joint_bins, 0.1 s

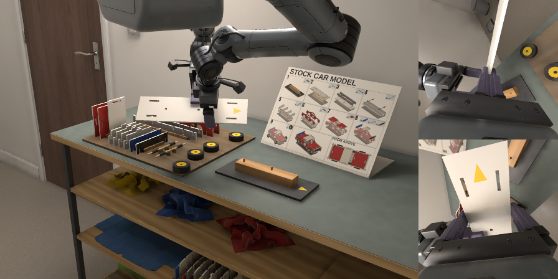R joints 58 -5 -107 103 -44 -59 25, 246 215 208, 33 49 -81, -46 -67 -59, 94. L joints 59 74 -99 110 -59 34 85, 218 266 226, -45 -67 -59, 33 49 -81, 4. Torso joints 750. Base. Camera -360 -893 610, 44 82 -37, 88 -47 0

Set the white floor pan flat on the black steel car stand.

128 128 128 128 128 128 128 214 128 128 128 128 128 128 128 1 128 128 128 128
